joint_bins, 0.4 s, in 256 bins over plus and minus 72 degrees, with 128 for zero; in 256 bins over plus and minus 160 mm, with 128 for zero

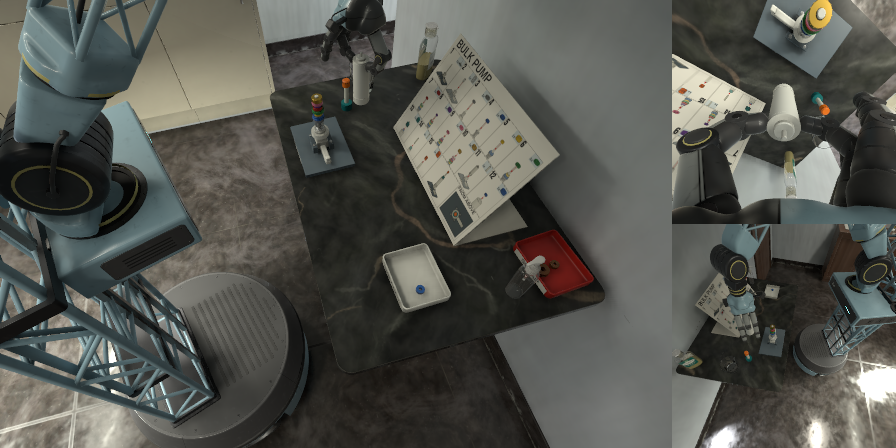R joints 17 38 39 105 -32 48 -62, 693 137 970, 1 -1 -100, -19 98 -1, 36, tips 0 -31 158, 30 98 175, 0 28 160, -30 95 176. Torso joints 512. Camera 202 -561 1551, 27 48 -83, 84 -54 -4

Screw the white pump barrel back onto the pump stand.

145 123 151 136 123 136 66 36 128 128 128 128 126 129 128 128 128 128 128 128 128
